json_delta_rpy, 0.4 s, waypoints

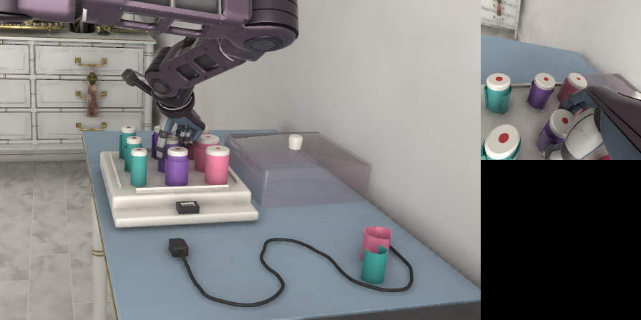R 506 -118 78, 1 29 -96, 100 -6 -1, 40, tips 12 12 105, 20 63 106, 5 65 105, -8 36 47, -18 35 43. Base. Camera -449 -709 418, 87 40 -30, 44 -90 7

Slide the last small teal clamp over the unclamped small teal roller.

{"arm": {"position": {"x": -6.9, "y": -25.2, "z": 42.7}, "rotation": {"roll": -1.0, "pitch": 0.3, "yaw": -1.6}, "grip": 0.60, "thumb": {"thumb_x": 1.0, "thumb_y": -3.1, "thumb_z": 0.1}, "index": {"index_x": 0.1, "index_y": 6.6, "index_z": 0.0}, "middle": {"middle_x": 0.0, "middle_y": 5.4, "middle_z": 0.0}, "ring": {"ring_x": 0.0, "ring_y": -0.3, "ring_z": 4.9}, "little": {"little_x": 0.3, "little_y": -1.4, "little_z": 4.9}}, "base": {"forward": 0.0, "left": -0.1, "turn_left": 0.0}}
